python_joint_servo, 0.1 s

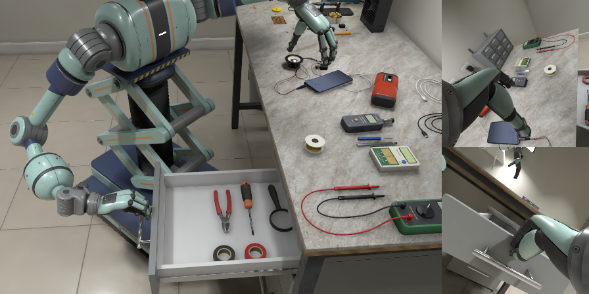R joints -31 34 26 108 118 -55 -84, 370 -349 68, 47 47 -75, 54 52 66, 3, tips 15 37 124, 21 56 125, 4 53 124, -12 57 121. L joints 106 36 -72 100 73 -97 60, 565 136 458, 0 0 -100, -100 0 0, 96, tips 15 12 123, 21 -106 124, 4 -106 125, -13 -107 122. Torso joints 135. Camera 1011 -787 975, -48 58 -66, 76 64 2
right.servo_j([-0.543, 0.585, 0.447, 1.879, 2.065, -0.959, -1.470])
right.gripper.move(0.003)
right.move_thumb(0.015, 0.037, 0.124)
right.move_index(0.021, 0.056, 0.125)
right.move_middle(0.004, 0.053, 0.124)
right.move_ring(-0.012, 0.057, 0.121)
left.servo_j([1.846, 0.633, -1.263, 1.754, 1.280, -1.698, 1.056])
left.gripper.move(0.096)
left.move_thumb(0.015, 0.012, 0.123)
left.move_index(0.021, -0.106, 0.124)
left.move_middle(0.004, -0.106, 0.125)
left.move_ring(-0.013, -0.107, 0.122)
torso.move(0.135)

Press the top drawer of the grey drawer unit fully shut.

right.servo_j([-0.442, 0.609, 0.306, 1.902, 1.976, -0.845, -1.387])
right.gripper.move(0.006)
right.move_middle(0.004, 0.059, 0.126)
left.servo_j([1.847, 0.632, -1.263, 1.751, 1.281, -1.698, 1.054])
